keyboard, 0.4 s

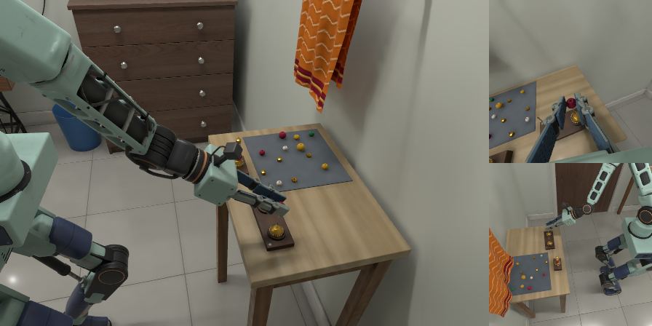R 92 536 503, 83 55 7, 10 -1 -100, 22. Base. Camera 653, 3 65 76, 100 -5 0

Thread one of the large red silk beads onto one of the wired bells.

> f32 x3
